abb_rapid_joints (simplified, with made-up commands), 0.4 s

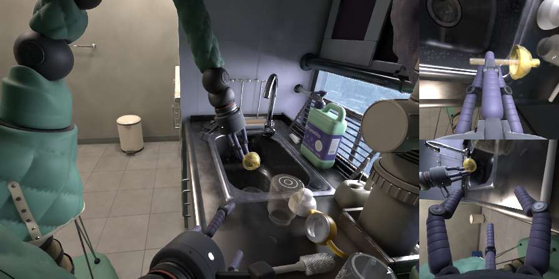R joints -21 83 10 44 58 68 94, 530 329 117, -38 86 -34, 80 12 -58, 84. L joints 57 15 16 111 38 -1 3, 338 595 86, 32 23 -92, 92 16 36, 18. Torso joints 256. Camera 719 134 428, -68 58 -44, 64 77 3
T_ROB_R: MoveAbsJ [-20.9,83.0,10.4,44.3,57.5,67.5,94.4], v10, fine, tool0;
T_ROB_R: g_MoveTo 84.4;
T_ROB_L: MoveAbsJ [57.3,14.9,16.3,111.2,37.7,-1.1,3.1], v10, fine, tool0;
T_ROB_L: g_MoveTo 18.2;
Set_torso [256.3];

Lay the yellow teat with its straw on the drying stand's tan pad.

T_ROB_R: MoveAbsJ [-20.9,83.1,10.4,44.2,57.5,67.5,94.4], v10, fine, tool0;
T_ROB_L: MoveAbsJ [64.1,15.2,14.7,111.2,52.6,-7.6,0.4], v300, fine, tool0;
T_ROB_L: g_MoveTo 0.5;
